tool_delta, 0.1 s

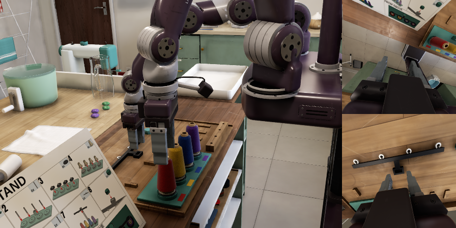R -144 586 1189, 1 100 1, 36 -1 93, 42. L -30 369 707, 0 100 1, 19 -1 98, 62. Base. Camera 650, -2 38 93, 100 4 0

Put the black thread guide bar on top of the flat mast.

R499498520501499500508 L500500500 B500500500
